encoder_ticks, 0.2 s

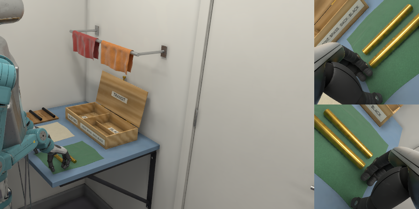R joints -14 12 -42 112 -22 -60 32, 271 -47 821, 0 0 -100, 96 27 0, 36, tips 15 22 124, 21 72 125, 4 72 125. L joints -18 25 -47 120 -33 -72 68, 236 136 822, 0 0 -100, -99 -17 0, 35, tips 15 -22 124, 21 -72 125, 4 -73 125. Torso joints 426. Base. Camera -52 -1382 1675, 49 80 -36, 87 -49 9
1893,2182,1565,3327,1801,1365,2417,36,15,22,124,21,72,125,4,72,125,1847,2335,1518,3414,1675,1234,2817,35,15,-22,124,21,-72,125,4,-73,125,426,0,0,2048

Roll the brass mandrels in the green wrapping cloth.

1893,2182,1566,3320,1800,1372,2419,36,16,21,124,21,73,125,4,72,125,1847,2334,1518,3407,1674,1240,2820,36,15,-22,124,21,-72,125,4,-73,125,426,0,0,2048
